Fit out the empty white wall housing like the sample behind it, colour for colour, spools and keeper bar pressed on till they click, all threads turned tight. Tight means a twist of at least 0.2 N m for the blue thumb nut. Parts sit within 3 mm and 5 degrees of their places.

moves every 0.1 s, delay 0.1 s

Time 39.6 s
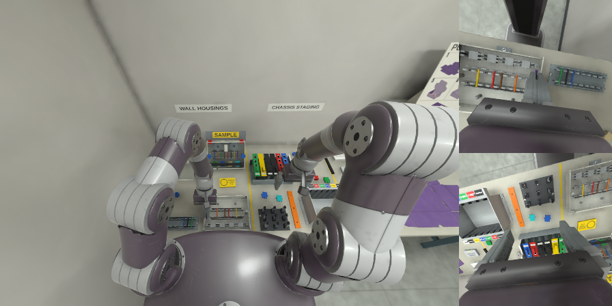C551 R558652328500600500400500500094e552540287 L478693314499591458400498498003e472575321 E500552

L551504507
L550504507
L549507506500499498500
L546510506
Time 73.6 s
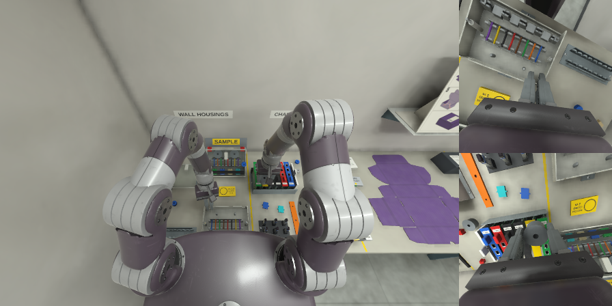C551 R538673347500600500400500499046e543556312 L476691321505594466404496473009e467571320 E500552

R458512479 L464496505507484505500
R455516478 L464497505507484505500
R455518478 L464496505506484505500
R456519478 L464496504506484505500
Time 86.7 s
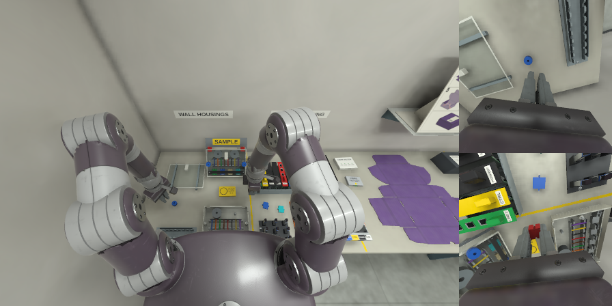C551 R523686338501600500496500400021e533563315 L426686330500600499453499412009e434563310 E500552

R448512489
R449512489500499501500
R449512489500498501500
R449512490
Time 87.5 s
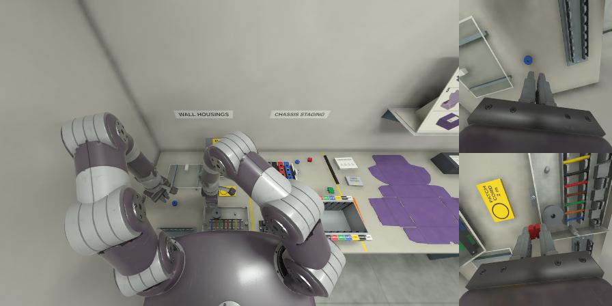C551 R479696329501600500499500400021e503576309 L427686330500600499453500412009e435563310 E500552

R483508495500500502500
hold
hold
hold
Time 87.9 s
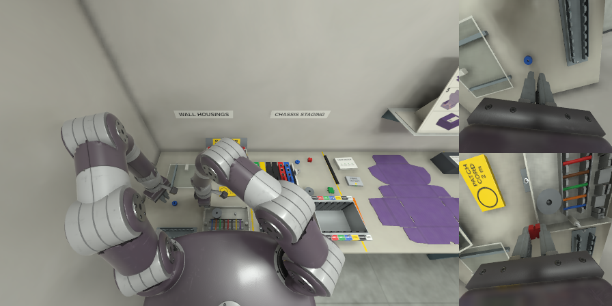C551 R473699328500600500499500400021e498580308 L427686330500600499453500412009e435563310 E500552

hold
hold
hold
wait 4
R500502496500499500500
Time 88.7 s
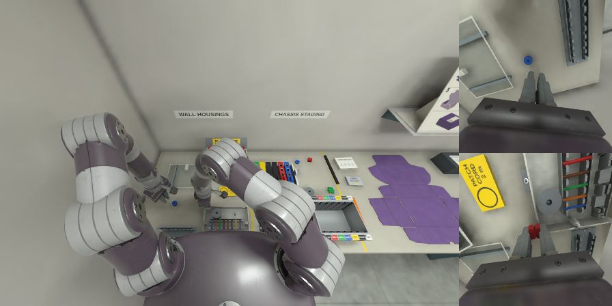C551 R473699328500600500499500400021e498580308 L427686330500600499453500412009e435563310 E500552

R501505493
R501509494
R501511497
R501515498
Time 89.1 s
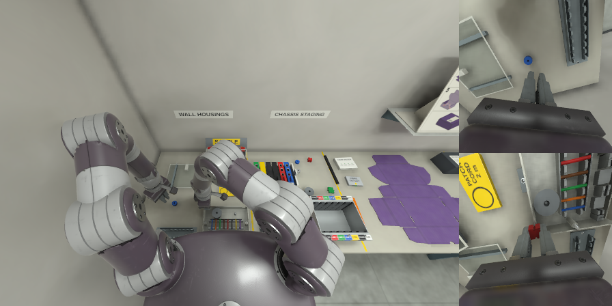C551 R473701326500600500500500400021e497582308 L427686330500600500453500412009e434563310 E500552

R501519498
R501520498
hold
hold
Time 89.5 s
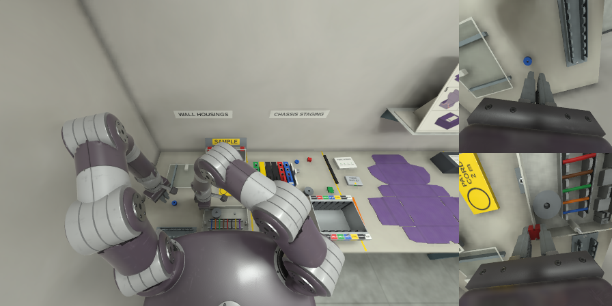C551 R473706326500600500500500400021e496584308 L426686330500600500453500412009e434563310 E500552

hold
R501499499501500501510
hold
hold
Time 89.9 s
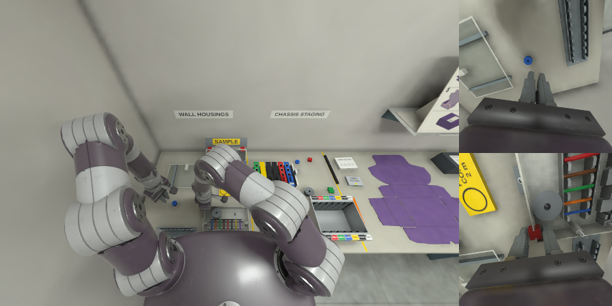C551 R473707326500600500500500400031e496586309 L427686330500600500453500412009e434563310 E500552

hold
R501497500 L500500500501500500539
R501490500 L492502504
R503482500 L483507508
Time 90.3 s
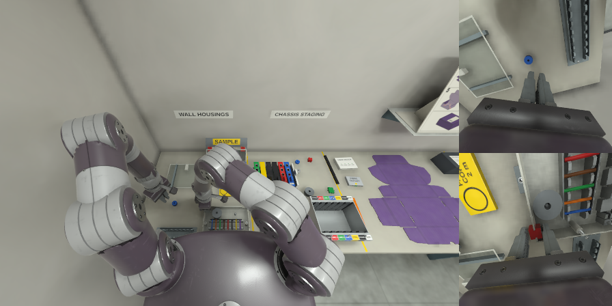C551 R473706326500600500500500400031e496586308 L426686330500600500452500412024e434563310 E500552

R516478501 L473516514
R530477503500500500518 L466523519
R542480505500501500500 L464526520
R549484506 L466526518
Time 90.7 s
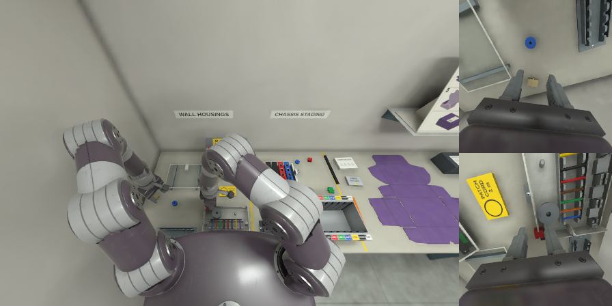C551 R482696327499600500500500400048e502577308 L413694337501600500453500412048e426571314 E500552

R552486506499501499500 L474523514
R553486506 L484519508
R553486506500501499500 L492511503
R553486505 L499503500
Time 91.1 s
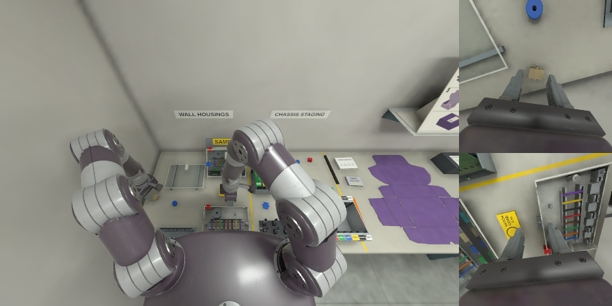C551 R504690331499600500499500400049e516568311 L403704343501600500453500412048e418583318 E500552

R553486505500501499500 L501499499500500501500
R553486506 L501499499
R553487507500501499500
R553487507
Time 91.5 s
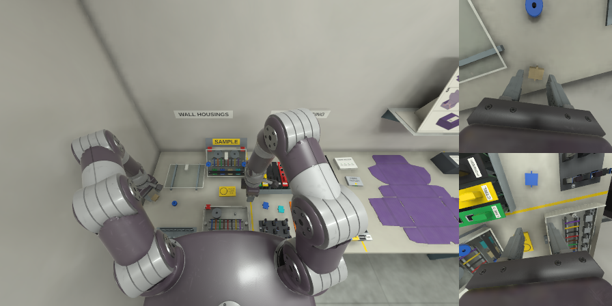C551 R526684334499600500497500400049e532562313 L403704343500600500453500412048e417584319 E500552

R554488506500501499500
R554489506500502499500
R554490506
R554490507
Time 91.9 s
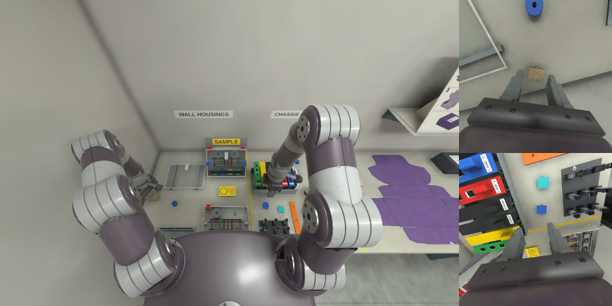C551 R548679338498600500495500400049e548558312 L403704343500600500453500412048e417584319 E500552

R555494507500501498500
R555498506
R555500506500501499500
R555502506500501499500
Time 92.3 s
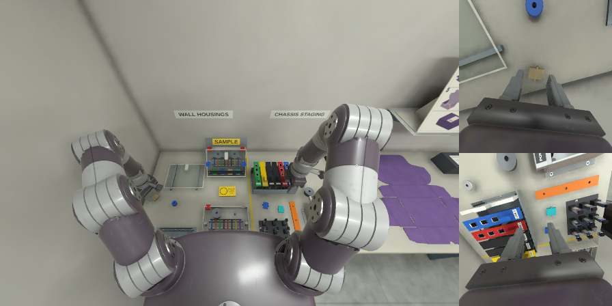C551 R571677342499600500494500400049e562558311 L403704343500600500453500412048e417584319 E500552

R553509506
R551516506500501499500
R550520506
R550521505500501499500
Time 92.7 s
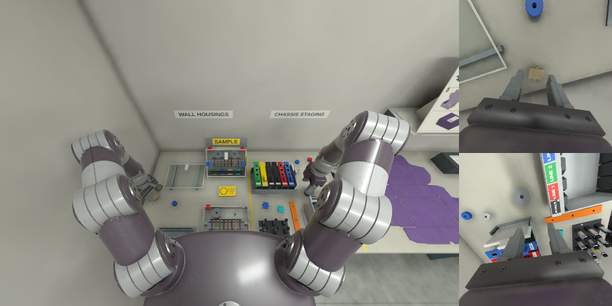C551 R593682345499600500492500400049e576564313 L402704343500600500453500412048e417584319 E500552

R550522505
R549522505500501498500
R549521505500502498500
R549521506
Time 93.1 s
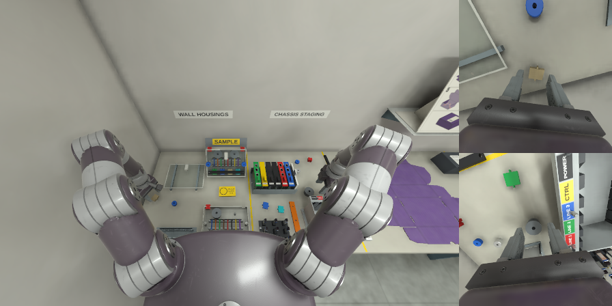C551 R614691348499600499491499400049e589577315 L402704343500600500453500412048e417584319 E500552

R549522506
R547522505501501499500
R535520503
R522517502
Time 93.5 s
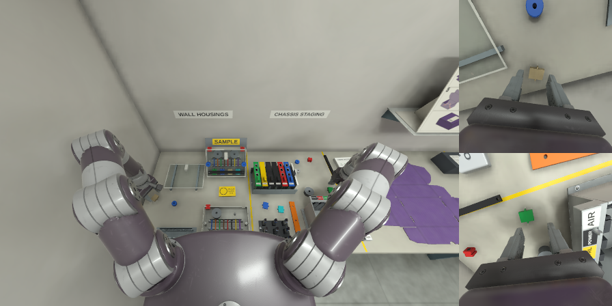C551 R634701351499600500489500401049e600593316 L402704343500600500453500412048e417584319 E500552

R511510501
R503504500
hold
hold
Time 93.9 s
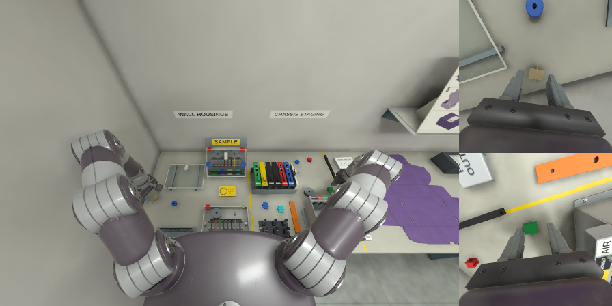C551 R639705352500600500489500401049e604600316 L402704343500600500453500412048e417584319 E500552

R500499499
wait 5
L498500499
hold
hold
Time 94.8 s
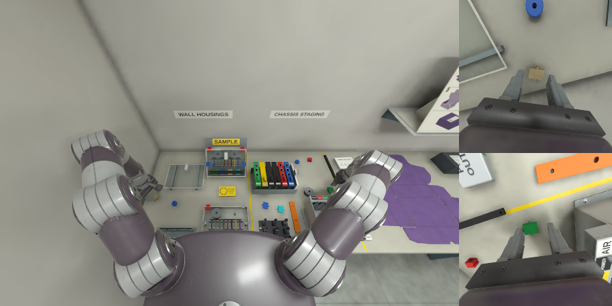C551 R639705352500600500489500401049e604600316 L402704343500600500453500412048e417584319 E500552

hold
R497507505 L498508498500498500500
R495514511500501500500 L497516498
R496517508 L498517499500499500500
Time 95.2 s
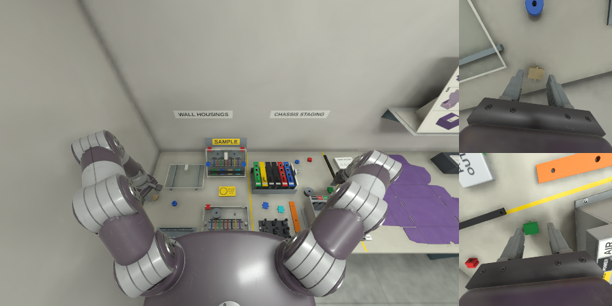C551 R638706353500600500489500401049e603602317 L402706343500600500454500411048e416586319 E500552

R499514503 L499513499
R500508500 L500507498
hold
hold
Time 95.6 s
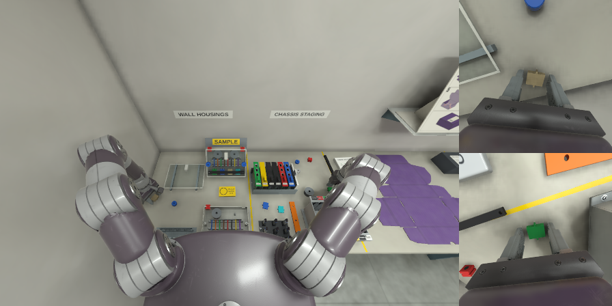C551 R638712356500600500489500401049e603608318 L401712342500600499454499411048e415591320 E500552

R499499499501500500472 L499499500501500500472
R499499499
R500499499500500500500
hold
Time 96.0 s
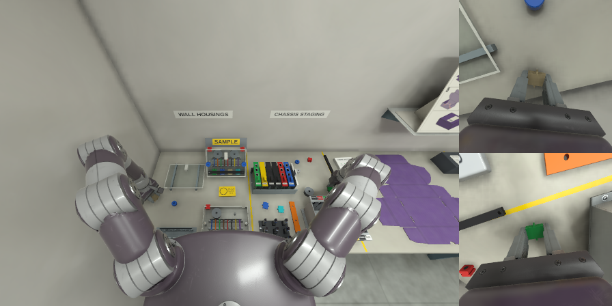C551 R638713356500600501489501401032e603608318 L401712343500600500454500411032e415591320 E500552

hold
hold
R499493499 L500494499
R498485499 L500486499500499500500
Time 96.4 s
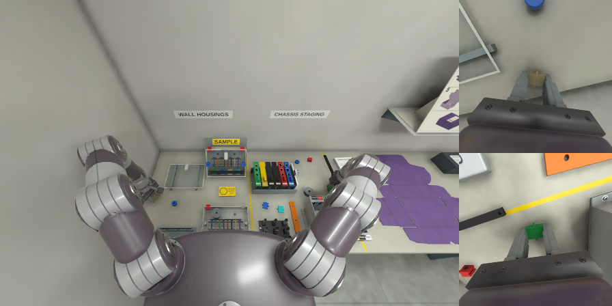C551 R638712356500600500489500401032e603608318 L401712342500600500454500411032e415591320 E500552

R494473499 L503476499500498500500
R487463499500499500500 L509471499500497500500
R474464498500497500500 L522480500499492500500
R462469498499496500500 L535492501499487499500
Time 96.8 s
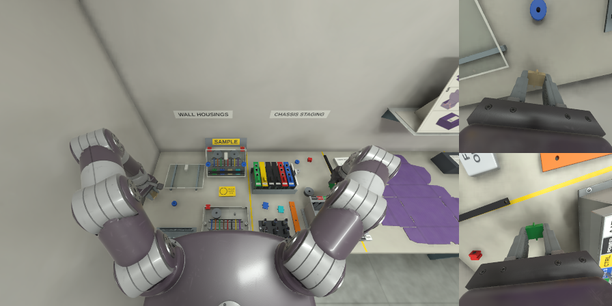C551 R633700356501600501490501401032e601597318 L404702343499600501459500409032e418582318 E500552

R456472499499496501500 L541499502500485499500
R456473499499496501500 L541500502500484500500
R455473497499495501500 L536501501500486500500
R456474497500495501500 L528501500501490499500
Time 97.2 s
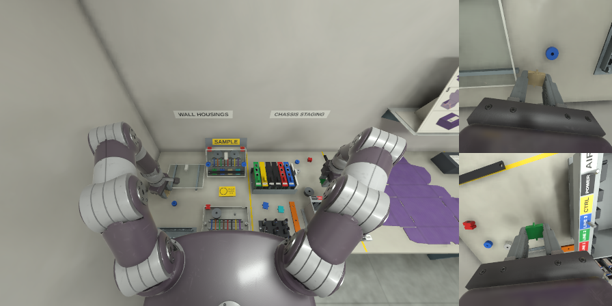C551 R615688354501600500496500400032e590580317 L422701343499600499480499402032e429579321 E500552

R461477497500497501500 L516501499501494499500
R468481497499497501500 L505500499
R482489499
hold
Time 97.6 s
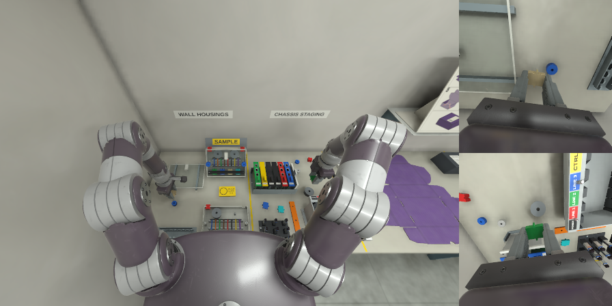C551 R600680354501600500501500400032e580569316 L428701344500600500487500401032e434579322 E500552

hold
R500499499
B499500500
B493501500
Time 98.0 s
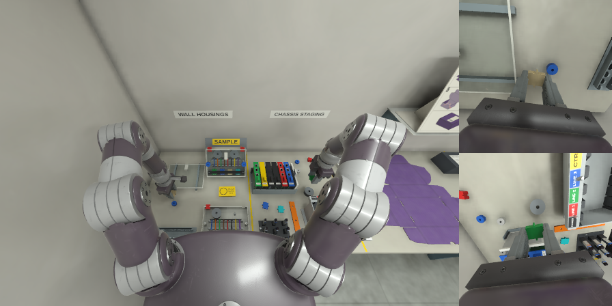C551 R599680353500600499501499400032e579568315 L428701344500600500487500401032e434579322 E500552

B480503500
R499498497501500500500 B466504499
R499497494 B455505499
B447507499
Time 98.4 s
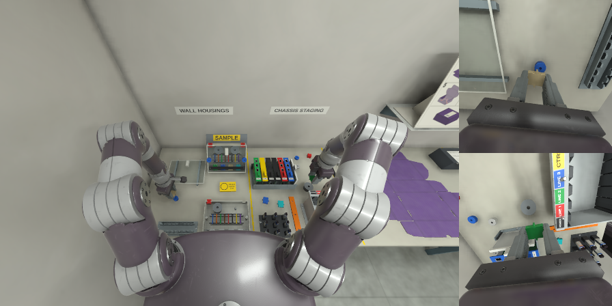C552 R600680352500600500501500400032e579568315 L428702342500600500487500401032e434578322 E500552

B442508499
B440508498
B443507499
B449506499
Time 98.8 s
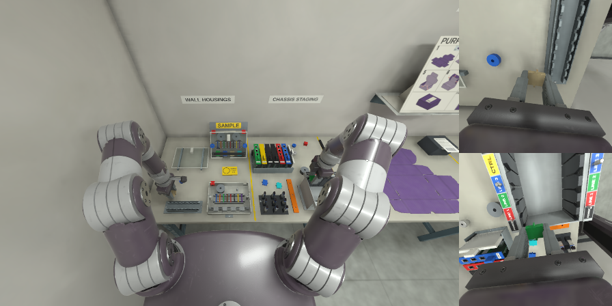C551 R600679354500600500501500400032e580568319 L428701344500600500487500401032e434579326 E500552

B459505499
B471504499
B484502500
hold
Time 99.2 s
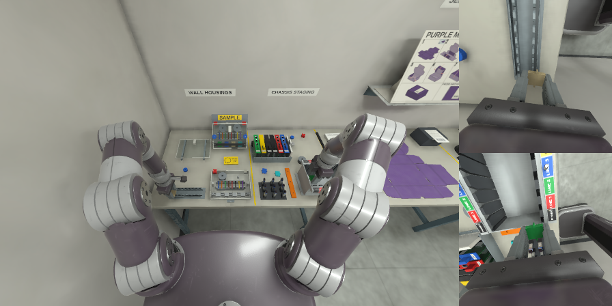C551 R600679355500600501501501400032e579568319 L428701345500600501487501401032e434579325 E500552

L500501503499500500500
hold
hold
hold
